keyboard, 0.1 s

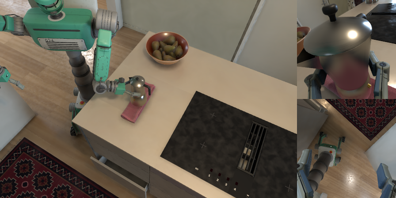R -763 980 731, 0 100 1, -100 0 4, 116. L -65 1022 760, 92 34 17, 19 -1 -98, 77. Base. Camera 1166, 0 83 56, 100 0 0

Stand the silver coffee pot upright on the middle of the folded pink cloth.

L> f5 x10
